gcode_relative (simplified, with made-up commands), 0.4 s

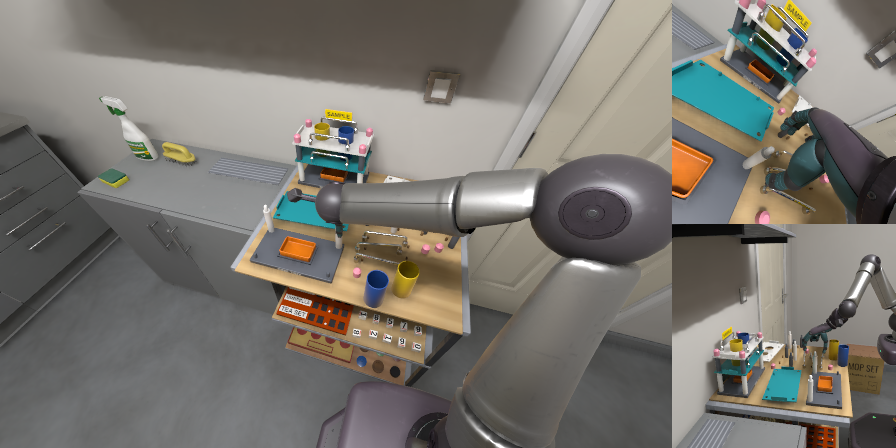R 496 294 977, 11 1 -99, 99 -1 11, 73, tips 15 3 124, 24 91 126, 6 91 125, -10 41 63, -22 40 57. Base. Camera 17 177 1516, 64 19 -75, 28 -96 0

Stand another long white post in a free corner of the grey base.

G91 G1 X56.4 Y-67.8 Z2.7 A-0.5 B2.0 C0.4 S72.9
M100 (ring) 0.1 0.3 2.7
M100 (little) -0.1 -0.2 1.0
